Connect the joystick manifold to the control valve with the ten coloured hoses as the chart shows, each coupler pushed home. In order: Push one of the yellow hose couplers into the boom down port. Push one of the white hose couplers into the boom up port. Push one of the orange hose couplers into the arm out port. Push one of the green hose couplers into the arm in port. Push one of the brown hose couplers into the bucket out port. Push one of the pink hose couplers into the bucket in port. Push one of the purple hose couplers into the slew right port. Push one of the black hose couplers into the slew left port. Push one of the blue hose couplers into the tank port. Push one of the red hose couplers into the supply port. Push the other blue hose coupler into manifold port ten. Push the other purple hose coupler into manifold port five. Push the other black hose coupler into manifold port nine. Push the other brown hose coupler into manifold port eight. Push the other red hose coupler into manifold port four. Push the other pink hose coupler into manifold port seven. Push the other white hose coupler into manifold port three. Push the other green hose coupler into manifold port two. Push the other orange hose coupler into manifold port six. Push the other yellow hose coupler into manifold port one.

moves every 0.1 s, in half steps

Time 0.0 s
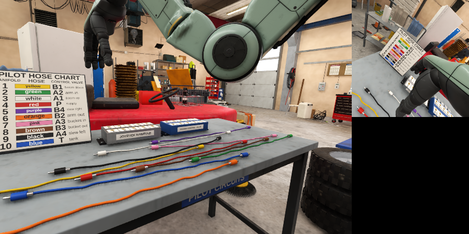C510 R441487381500600500431500572115t519487648i527625649m505626650r484626645e525487339

hold
Rm500498500
Ri497500500m500477498r500488501
Ri495500500m501448482r500451492
Ri493500499m502436455r502430465
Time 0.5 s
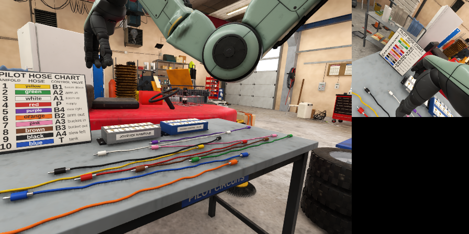C510 R441487381500600500431500572099t519487648i523624649m506585640r483592643e525487339

Rm502453450r503440438
Rm502480464r504472445
Rm501495486
Rm500498492r500500491
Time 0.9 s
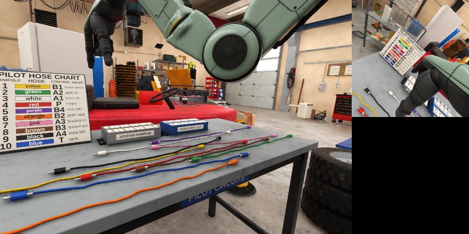C510 R441487381500600500431500572081t520487647i520621650m508553595r487548581e525487339

Rm500500494
R500504500
R500514500e500514500
R500526500e498528501
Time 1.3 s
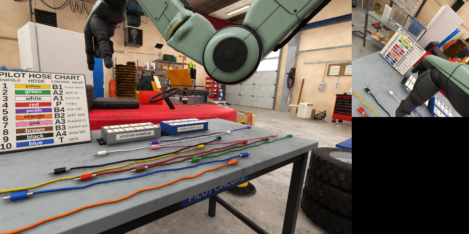C510 R441489381500600500430500572081t520487647i520621650m508553589r487548580e525488339

R500538500e500538500
R500546500e504542498
R500550500e506544498
R500544500e502542499
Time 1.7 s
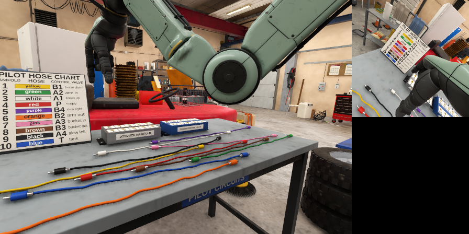C510 R441499381500600500430500572081t520487647i520621650m508553589r487548580e526497339

R500540500e500540500
R500538500e500540500
R500538500e500540500
R500538500e500540500
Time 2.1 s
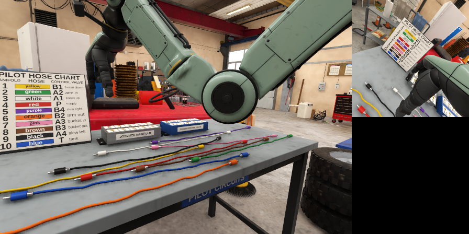C510 R441508381500600500430500572081t520487647i520621650m508553589r487548580e526506339

R500538500e500540500
R500540500e500540500
R500540500e500540500
R502538499e500540500
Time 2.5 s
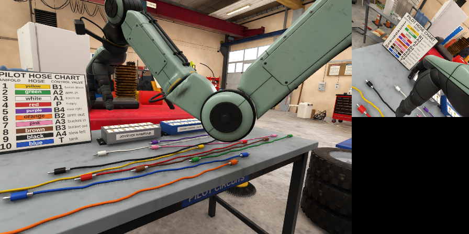C510 R441517381500600500430500572081t520487647i520621650m508553589r487548580e526515339

R502538499e500540500
R500532500e496536502
R500522500e493528503
hold
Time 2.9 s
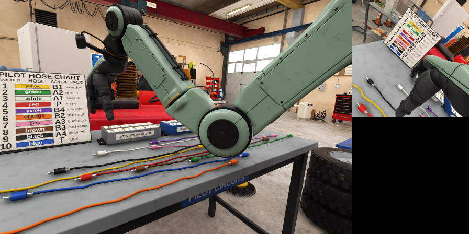C510 R441523381500600500430500572081t520487647i520621650m508553589r487548580e525523339

hold
hold
hold
hold
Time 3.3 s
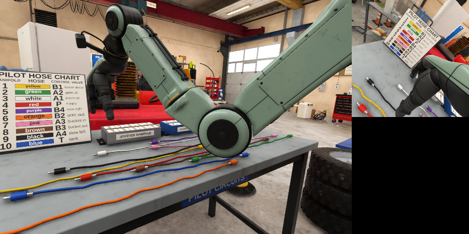C510 R441523381500600500430500572081t520487647i520621650m508553589r487548580e525523339

R505502517t500502500i500499500
R511504537t500505501i500496500
R521504561t500508501i500493500
R529504583t500509501i500494499
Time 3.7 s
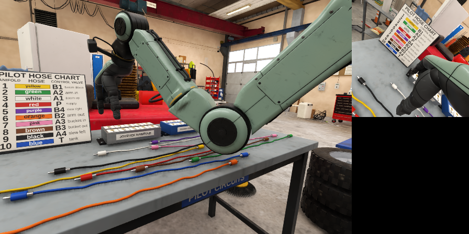C510 R444524391500600500430500572070t520494649i520612652m508553589r487548580e526523343

R536506602500504500500t500510500
R543510608500508500500t500511500i500495499
R555510605501518497500t500511500i500493500
R565510598502530495500t500509499i500491496
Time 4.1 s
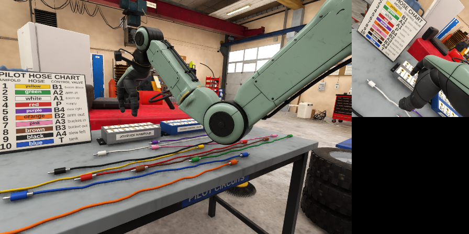C510 R455526415502600500438501579053t520507649i520604650m508553589r487548580e531522354

R576510592502542495500t500510493i500490490
R582510587501550493500t501511485i501490485
R583510584502554490500t502510483i502491484
R585508584504554490500i502491490
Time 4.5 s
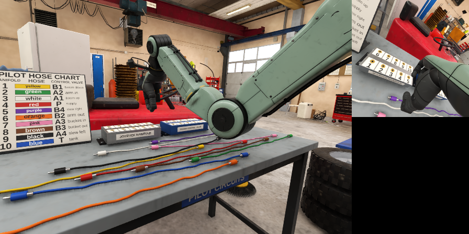C510 R474528435507600498472503596031t522521633i522590632m508553589r487548580e534521360

R588510580502554490500t501506494i501491496
R592510574502556490500t500508497i501490499
R599510560502556490500t500510498i500495500
R604508547504554490500i500495500
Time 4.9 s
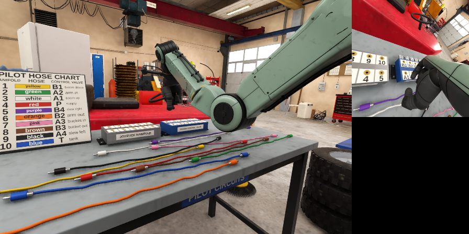C510 R496530450512599495514503599017t522530629i523581630m508553589r487548580e537518367

R601508533502550490500t500502500i500497500
R592508522503544492500t501500500
R570506516501532493500t500501500i500499500
R543504510500520494500t500503500
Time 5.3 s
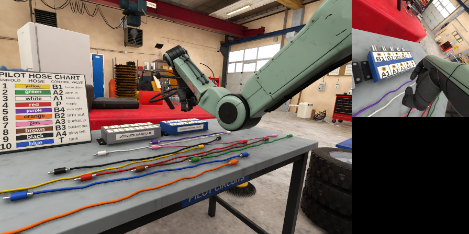C510 R514532455514599492542501591014t522532629i523578631m508553589r487548580e542518371

R520500502500510496500t500503499i501496499m500500499r500500499
R506500498501504497500t500501500i500499500m500500501
R499500498t500502499i500498499m500499500
Rt500501500i500502500m500500501
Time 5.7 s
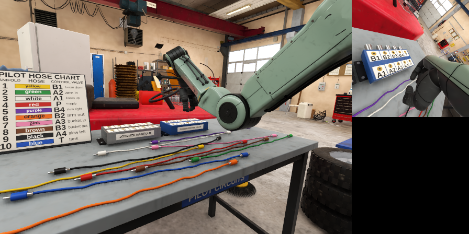C510 R515532455516598492545500589010t522535628i524576630m508552589r487548579e542518372

R498500501500498500500
R493506505500490496500
R488514507502482490500
R488526497502468484500
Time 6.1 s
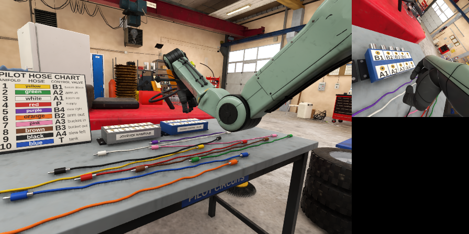C510 R514534456522598495535497594011t522536628i524578630m508553590r487548579e542519371

R494534481504454479500
R509538455505446476500
R524536433504442474500
R535532422504444472500
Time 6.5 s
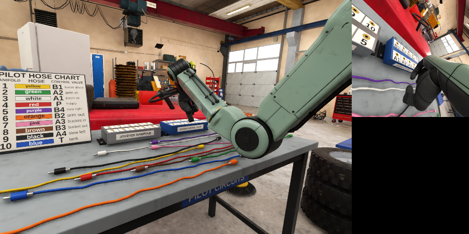C510 R517542445539591511492492599011t522536628i524578630m508553590r487548579e550531356

R539528418504446472500
R540524420504446474500
R543520421504448474500
R537514432501456478500
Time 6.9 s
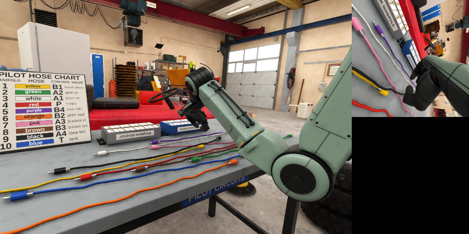C510 R527546428548582532452494587011t522535628i524578630m508553590r487548579e566543336

R526510454500470485500
R515508474501484491500
R505504491498494496500
hold
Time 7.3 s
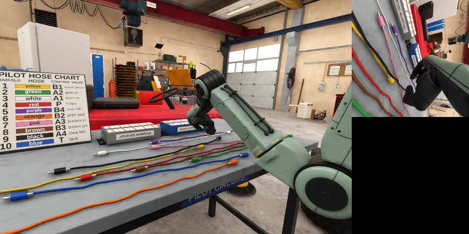C510 R529547424548579538442496581011t522535628i524578630m508553590r487548579e574546328

hold
hold
R511514500506502493500t500503500i500497500
R522530501513502484500t500504500i500495500
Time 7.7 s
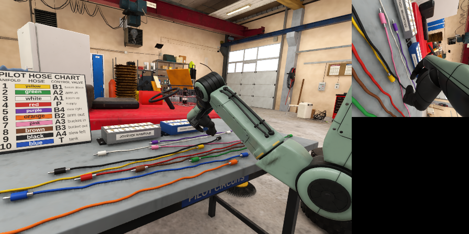C510 R531549424552576540443497582009t522537628i524576630m508553590r487548579e574546327

R530546500518500475500
R533556501519500473500t500504498i500496498m500500499r500500499
R524552501512502482500t500498500i500499500m500500499r500500501
R508540503506500493500t500500501m500499500r500500501
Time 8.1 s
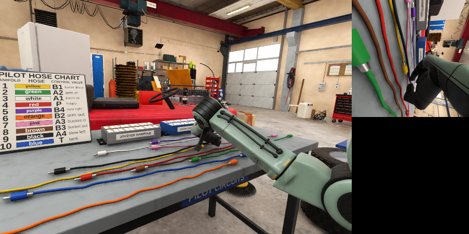C510 R537559425563562546443497582004t522539627i524573630m508552589r487548579e581547320

R493524509t501503499i501494498m500500499r500500499
R487512514t500499501i500500501m500500501r500501500
R479504522t500501500i500499500m500501500
R476500525t499499501i499504502m500500501r500500501
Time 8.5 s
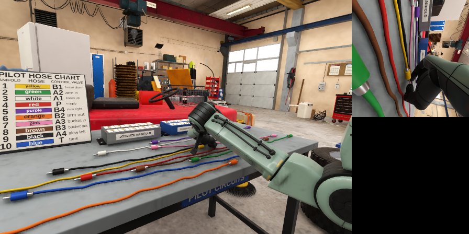C510 R534562429563561547442497582003t523540628i524571630m508553589r487549580e579547322

R481500521
R485500515
hold
hold
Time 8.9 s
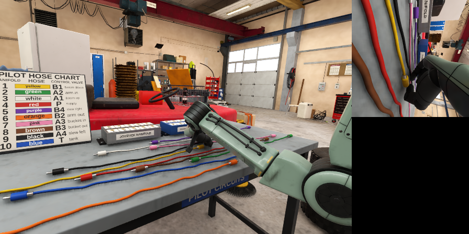C510 R531562432563562547442497582003t522540628i524573631m508552590r487548580e576546325

R500500500
hold
Rt500498500i499502500
R504502494t500495500i499506500
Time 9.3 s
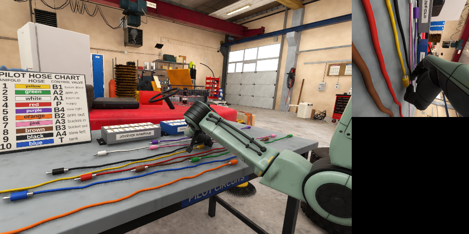C510 R531562431563562547442497582005t522539628i524574631m508552590r487548580e576546325

R508502488i499507500
R513502484500498500500i499506500
R513502479
R504502479500498500500i500499500
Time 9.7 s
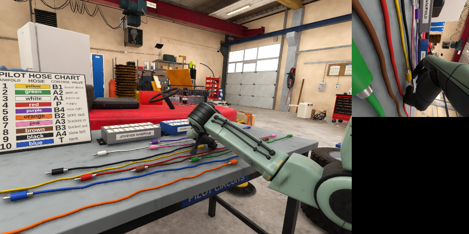C510 R534562427562562548441496581012t522535628i523581631m508552590r487548580e579547322

R490500482i500497499
R480500483
R472500479i500498500
R471500477
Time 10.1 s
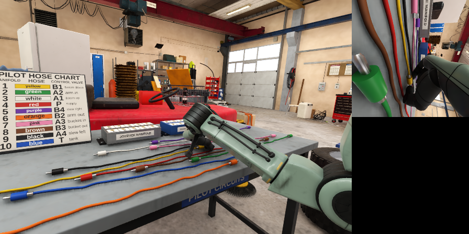C510 R529562423562562548441496581011t522535628i523578631m508552590r487548580e579547321

R474502479
R481504486
R491506493
R497506499
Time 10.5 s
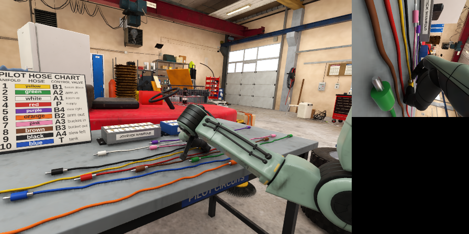C510 R526563420562562548441496581011t521535628i523578631m508552590r487548580e578547321

hold
Rt501500501
Rt502500501
Ri500498500
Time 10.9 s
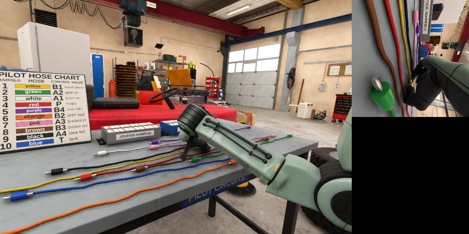C510 R525563420562562548441496581011t521535629i523578631m508552590r487548580e578547322

R498504501t501504500i500495500
Ri501495500
R500504500i501494500
Rt501502500i501494499
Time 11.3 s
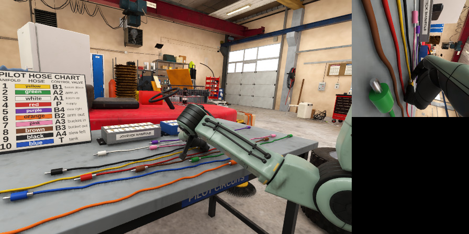C510 R525563421562562548441496581005t522539629i524574631m508552590r487548580e577547322

Ri501494499
Rt501502500i501494499
Rt501501499i501496498
Rt501510495i502488494m500500497r500500497
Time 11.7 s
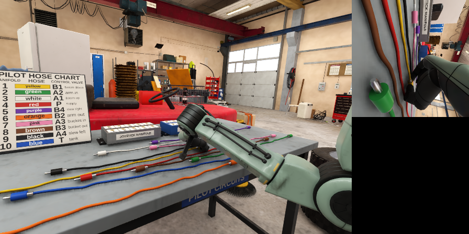C510 R525563421562562548441496581003t522540628i524571631m508552590r487548580e577547322

Rt502519490i504480488m500499496r500500496
Rt503521489i505479487
Rm500500496r500500496
Ri505478487m500500496
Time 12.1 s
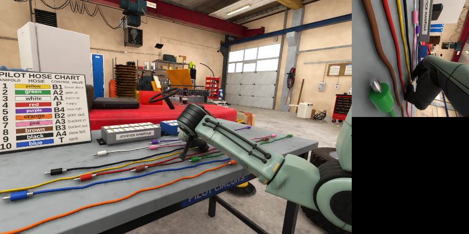C510 R525563421562562548441496581001t522541628i524570631m508552584r487549575e577547322

Rt503521488m500500496r500500497
R502502499m500500496r500501497
R502496499
R500484504498500501500t503522488i505478486m500500496r500501497
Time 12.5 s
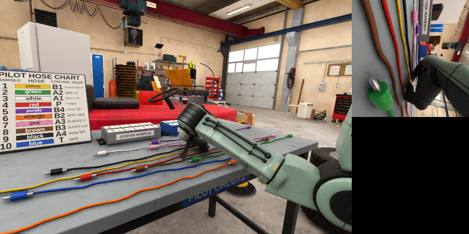C510 R525562420562562548441496581001t522540629i524570631m508552580r487550571e577547322

R495466513499502507500i505479487m500501497r500501497
R486454528494506518500t502517491i504482490m500501497r500501497
R476452547489510531500t502513494i503486493m500501497r500501497
R467454566486514543500m500501498
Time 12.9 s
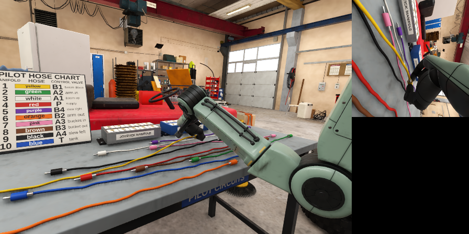C510 R521553428552575541447491584002t522540629i525569632m508553576r487551567e571545328

R460458580483516553500t501512494i502487493m500502499r499502499
R457460588481518558500i501488493m500501500
R458464591480520561500t502515493i503486492r500501500
R456464592481520562500t502517491i503484490
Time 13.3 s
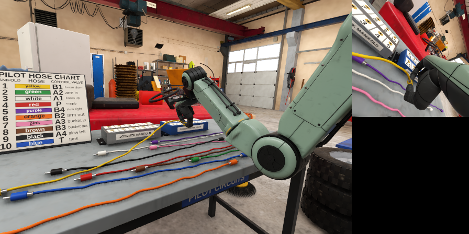C510 R510545447518596522466485593002t522541629i528569632m508554575r486552567e560539347

R458466591481518562500t503519490i503482488
R458468591481518564500t503520489i498480486
R458470591481520564500t505521489i499478485
R459474589483520562500
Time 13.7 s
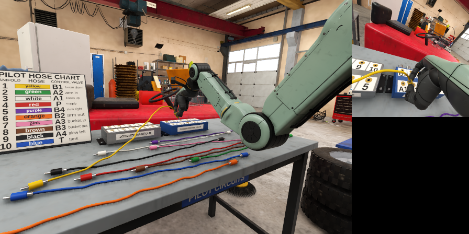C510 R498538467474596507487489598002t520541629i525569632m508554575r487552567e558529365

R458478585484520561500t505522488
R460486575484518555500t506522487
R464502559488514544500
R470518541494510531500
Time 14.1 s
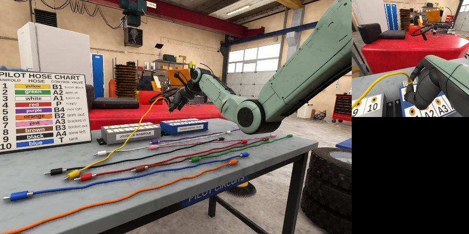C510 R488536482442581502501498600002t522540629i524569632m508554575r487552567e558522377

R478530520496506517500
R483532505499504507500
R487528499
R493518499t504520489i504481487
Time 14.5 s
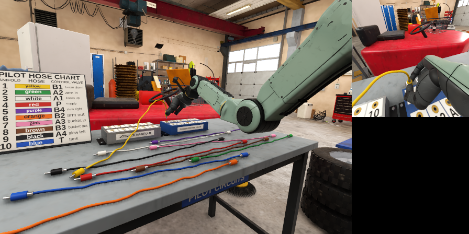C510 R485541484438578502503500600002t522540629i524569632m508554575r487552567e558521377

Rt503516492i503485490m500501499r500500499
Rt502511494i502489493
hold
Rm500499501r500500501
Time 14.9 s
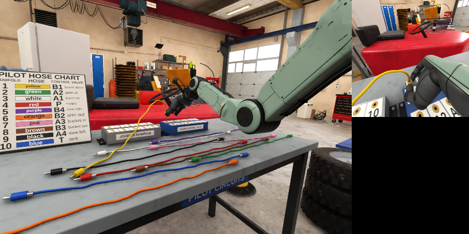C510 R485542484438578502503499600003t523540629i524569631m508554575r487552566e558522377

hold
R500502500
R502506499
R504512498
R504518498
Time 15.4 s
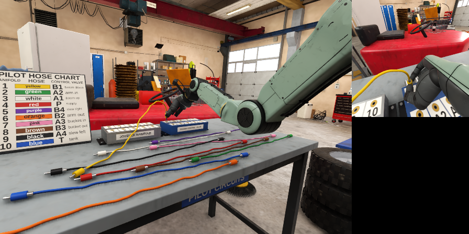C510 R485544484438578502503500600003t523540629i524569631m508554575r487552567e558522376

R502520499
R501516502
R500512500t502513494i502488494
R500510500500500500500t502515493i503486493
